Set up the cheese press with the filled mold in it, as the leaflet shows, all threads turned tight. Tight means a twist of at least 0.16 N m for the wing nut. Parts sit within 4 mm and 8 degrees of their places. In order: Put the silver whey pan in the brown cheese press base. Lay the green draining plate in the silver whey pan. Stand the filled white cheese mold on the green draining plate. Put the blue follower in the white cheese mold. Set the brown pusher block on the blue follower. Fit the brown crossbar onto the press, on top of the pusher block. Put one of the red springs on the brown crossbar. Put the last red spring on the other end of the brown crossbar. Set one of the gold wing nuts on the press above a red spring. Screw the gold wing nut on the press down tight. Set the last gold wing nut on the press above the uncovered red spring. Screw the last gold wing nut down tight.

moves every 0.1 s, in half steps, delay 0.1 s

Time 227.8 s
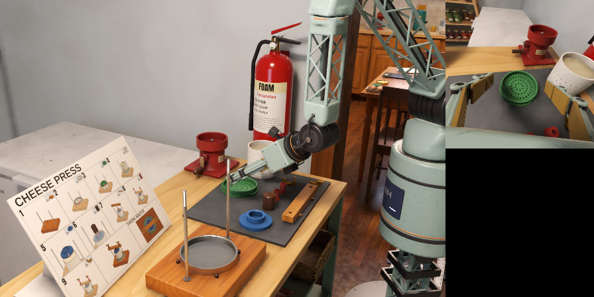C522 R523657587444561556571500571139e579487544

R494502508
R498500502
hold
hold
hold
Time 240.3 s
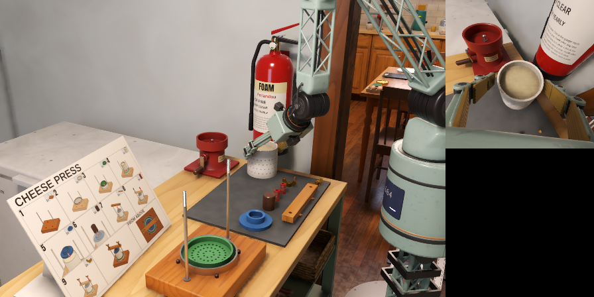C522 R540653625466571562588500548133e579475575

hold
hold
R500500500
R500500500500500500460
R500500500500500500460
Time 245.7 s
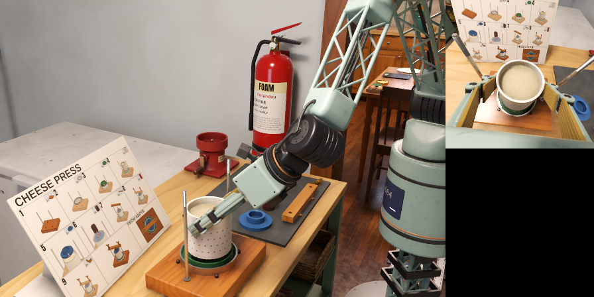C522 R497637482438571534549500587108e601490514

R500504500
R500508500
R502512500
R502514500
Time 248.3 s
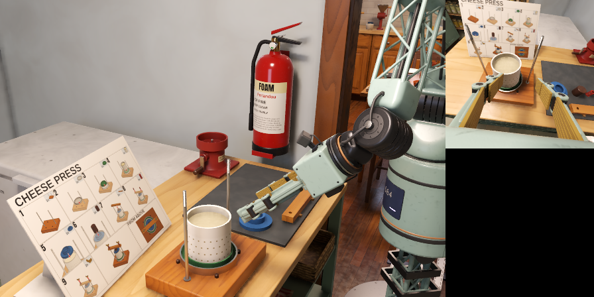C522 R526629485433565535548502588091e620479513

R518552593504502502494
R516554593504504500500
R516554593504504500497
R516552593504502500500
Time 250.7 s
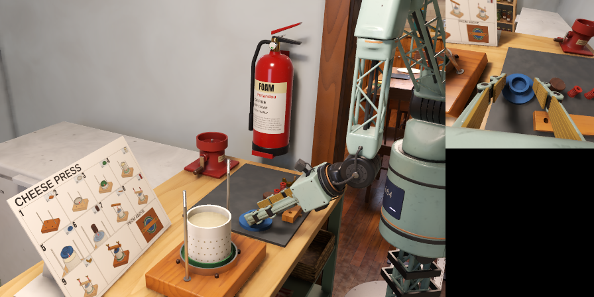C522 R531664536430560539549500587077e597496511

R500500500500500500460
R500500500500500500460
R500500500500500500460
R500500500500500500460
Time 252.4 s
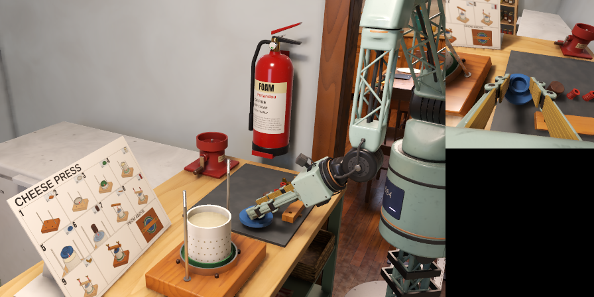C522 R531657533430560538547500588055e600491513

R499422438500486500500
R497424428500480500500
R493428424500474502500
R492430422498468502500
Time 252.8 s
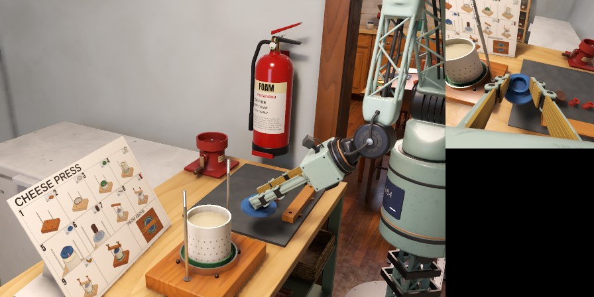C522 R531641519426561529536499593055e613478520

R492434418498464502500
R488438417498464502500
R478444417498462502500
R464450422498462500500
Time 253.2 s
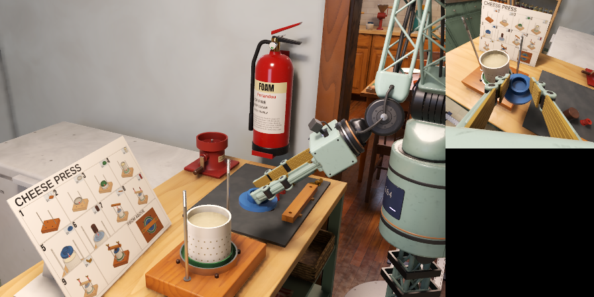C522 R529626500421561510512500599055e623468528

R447462428498464500500
R429478441498470500500
R414496456498474502500
R409510474496480502500
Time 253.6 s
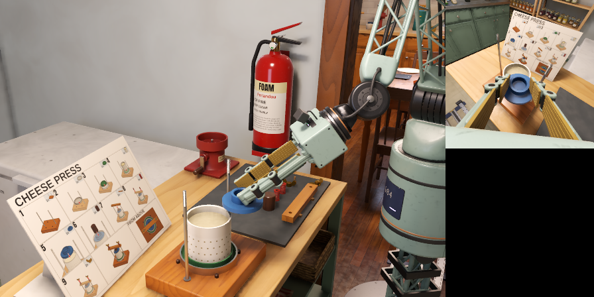C522 R516619486422562492489499599055e622464536

R415518486496488502500
R438518497498494502500
R462514502
R482508503
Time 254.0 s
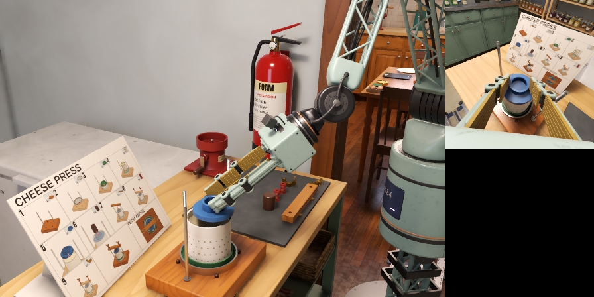C522 R500623483422561486482500598055e611469537

R490506502
hold
hold
hold
R500504500500498502500
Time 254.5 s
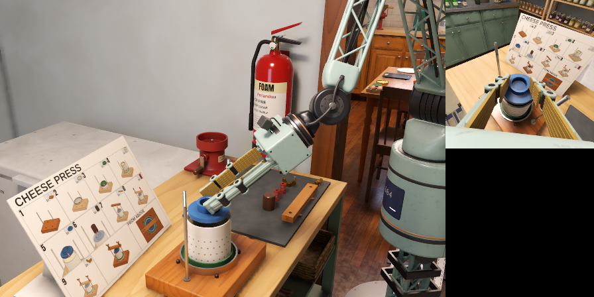C522 R499623483422561485482500598055e608470537

R500510500
R500514500
R500516500
R500520500
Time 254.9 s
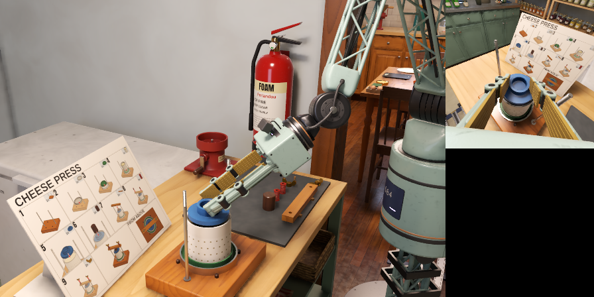C522 R499625483422560485481500598055e607472536

R500522500
R500518500
R500510500500500500510
R500504502
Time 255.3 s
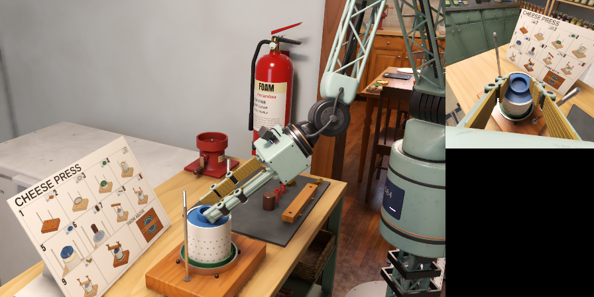C522 R499630483422560485481500598055e605474533

hold
hold
hold
hold
R506494500
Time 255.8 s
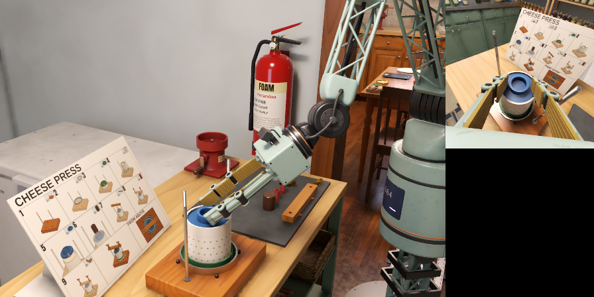C522 R498630483422560485481500598065e604475533

R516488501500502500500
R538480500500506498500
R558478501500512498500
R574482511500518498500
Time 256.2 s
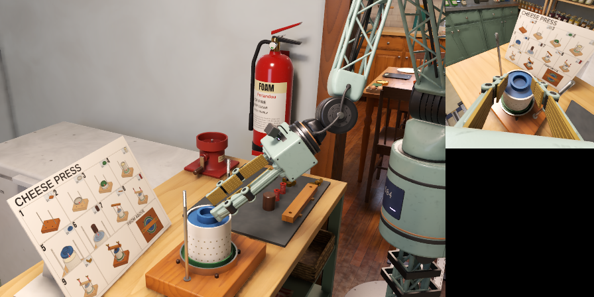C522 R504627483422561487484501599065e608472534

R581494524500524496500
R576510546500528494500
R567520563500530494497
R554528579500530494500
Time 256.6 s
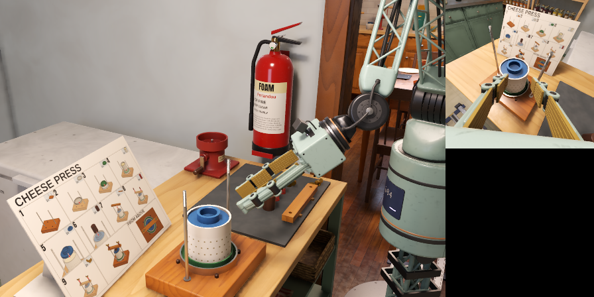C522 R521626490422562499501502600065e619468531

R546532584502530494500
R540536590502530494500
R536538592502530494500
R534538592502528494500
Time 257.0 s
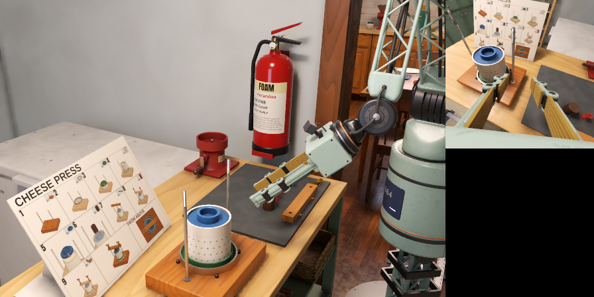C522 R531633509425565514521503598062e620468530

R532536592502528494500
R532536594500528494500
R532538594500528494500
R532538594502528494500
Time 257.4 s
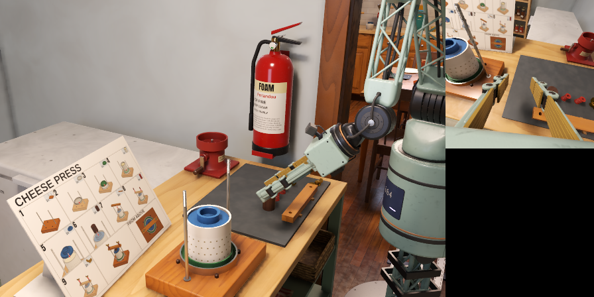C522 R538641529431568527539503592062e617470530

R530536591502526494500
R526534587502524494500
R522532581502522494500
R515522559502516496500
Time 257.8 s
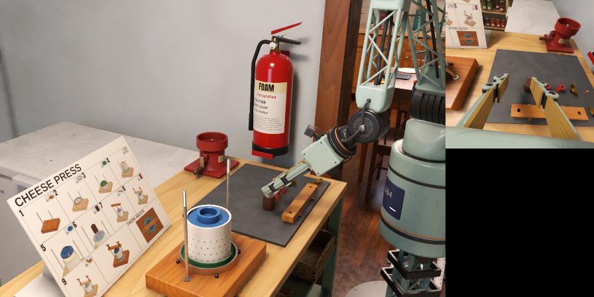C522 R544648548439570538555502584062e610473530

R510512537502510498500
R505506518502508498500
R502506508
hold
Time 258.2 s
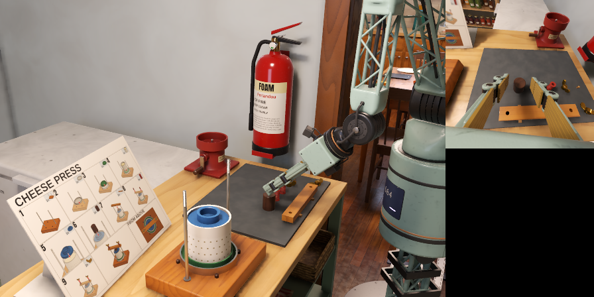C522 R546651555443570543560500580062e606475531

hold
R500500502
hold
hold
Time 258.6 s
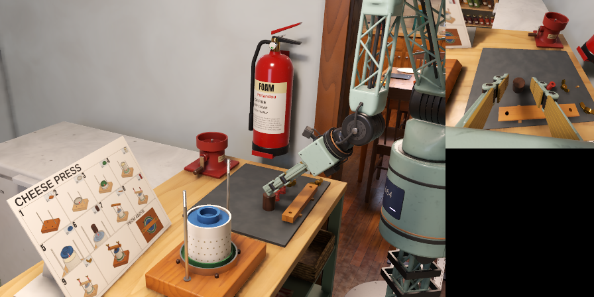C522 R546651556443570543560500580062e605475531

R498508502
R494518506
R488530507
R486534509
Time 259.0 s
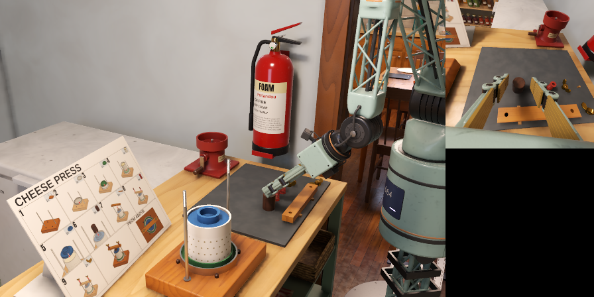C522 R545654557443570543561500580062e604477530

R488532509
R492526510
R494518504
R498512504
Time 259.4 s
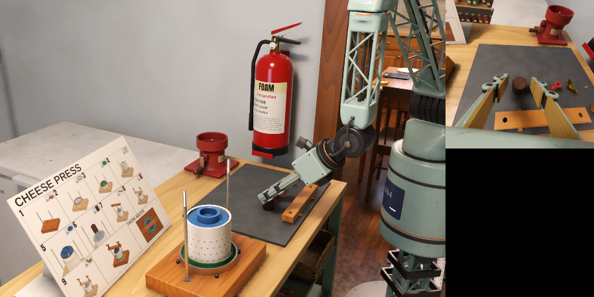C522 R542661559444570543561500579062e597483528

hold
R500500500
hold
R498500500500500500460
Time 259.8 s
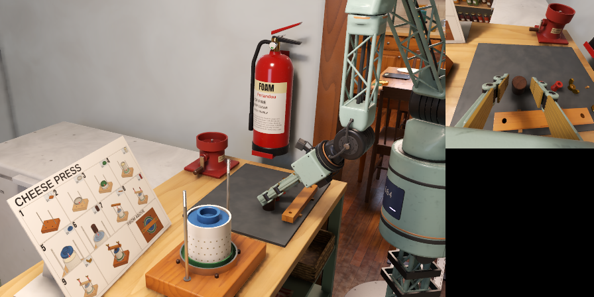C522 R542661559443570543561500580062e595484527

R500500500500500500460
R500500500500500500460
R500500500500500500460
R500500500500500500460
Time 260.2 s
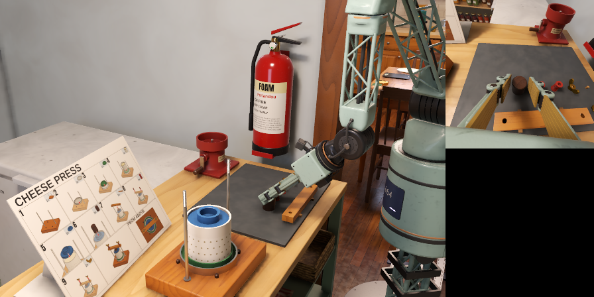C522 R542661559443570543561500580042e595484527

R500500500500500500490
R500500500500500500490
R500500500500500500490
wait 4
R498492496
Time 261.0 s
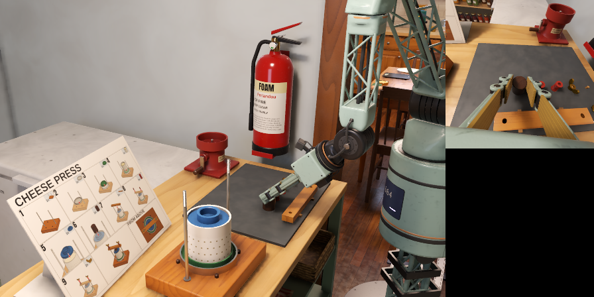C522 R542661559443570543561500580038e595484527

R498480492
R495462478500498500500
R492448462
R489438443500496500500
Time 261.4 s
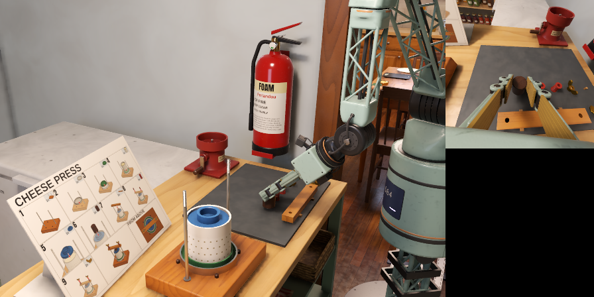C522 R541657556443570543560500580038e599480529

R483434431500494500500
R481438425500492500500
R482442421500490502500
R480444419498488502500
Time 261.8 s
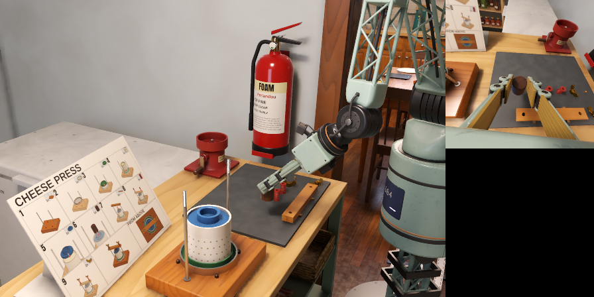C522 R538643542443571541557499582038e611471533

R482444419498490502500
R480444419498490502500
R480446417500488502500
R476448417500488502500
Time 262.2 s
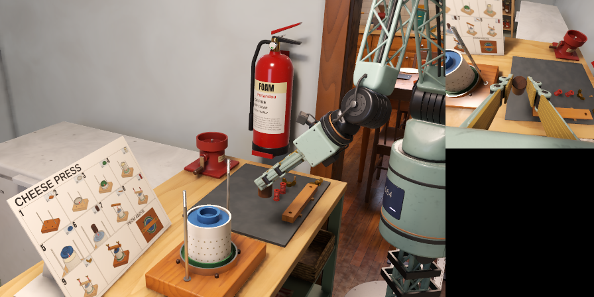C522 R534631524440571537551499586038e620466534

R474450417498488502500
R466454418498488502500
R458460420498488502500
R447468424500490504500
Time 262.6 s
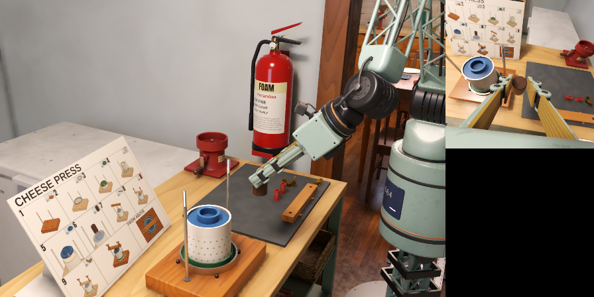C522 R529620506437571532544499590038e624464533

R439476427500490504500
R429488435498490504500
R420498446498492504500
R416510460498492504500
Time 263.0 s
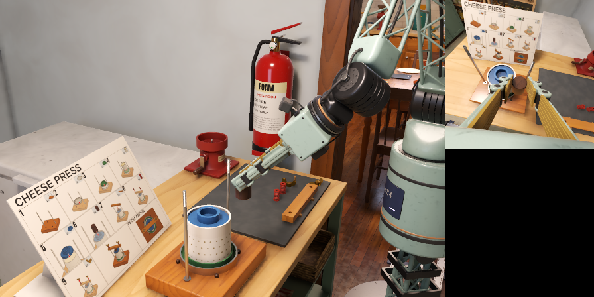C522 R516614489436571529539498592038e620469529

R421516472
R441516485
R464512492
R484506497
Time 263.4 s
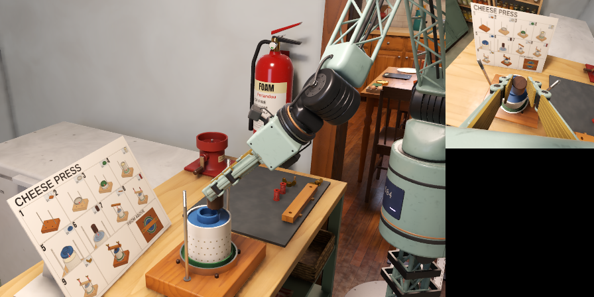C522 R500617482435571527537498593038e611476525

R492504502
R496502502
hold
hold
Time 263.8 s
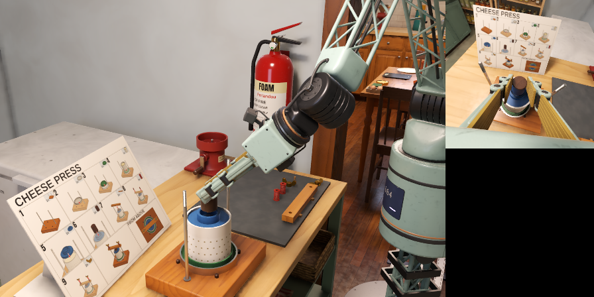C522 R498618482434570526536500593038e610477524

hold
R500504500
R500508500
R500514500
